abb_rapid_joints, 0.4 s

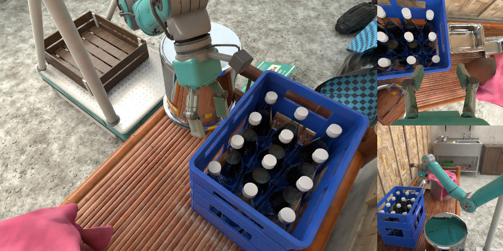R joints 28 34 96 0 -97 152, 952 -347 457, 48 -26 -84, -7 -96 26, 68. Camera 1089 -578 867, -34 41 -85, 79 62 -2
MoveAbsJ [28.1,33.6,96.4,0.1,-96.8,152.0], vmax, fine, tool0;
g_MoveTo 68.1;

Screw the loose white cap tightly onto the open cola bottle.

MoveAbsJ [28.1,32.6,98.3,0.2,-95.8,152.0], vmax, fine, tool0;
g_MoveTo 71.1;
